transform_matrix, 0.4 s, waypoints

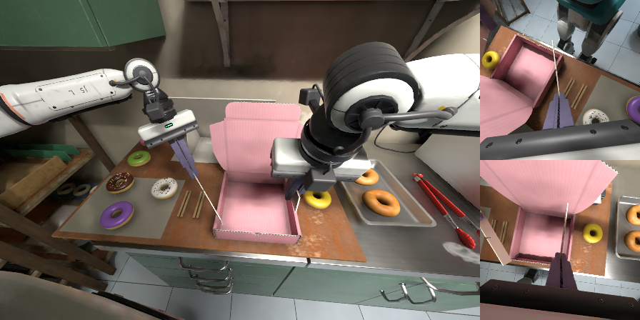R 394 -30 180, 25 6 -97, 20 -98 0, 2. L 422 241 142, -12 -32 -94, -75 65 -13, 2. Base. Head 16 42. Camera 150 23 482, 72 20 -67, 27 -96 0
right matrix: 0.947 0.200 0.252 0.394 0.192 -0.980 0.056 -0.030 0.258 -0.005 -0.966 0.180; gripper: 0.002
left matrix: -0.655 -0.746 -0.115 0.422 -0.688 0.653 -0.317 0.241 0.312 -0.129 -0.941 0.142; gripper: 0.002
base: 0.000 0.000 0.000
head: 0.275 0.732

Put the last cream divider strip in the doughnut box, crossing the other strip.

right matrix: 0.947 0.200 0.253 0.394 0.192 -0.980 0.056 -0.029 0.259 -0.004 -0.966 0.179; gripper: 0.000
left matrix: -0.170 -0.985 0.040 0.420 -0.936 0.149 -0.319 0.171 0.308 -0.092 -0.947 0.145; gripper: 0.000
head: 0.273 0.733
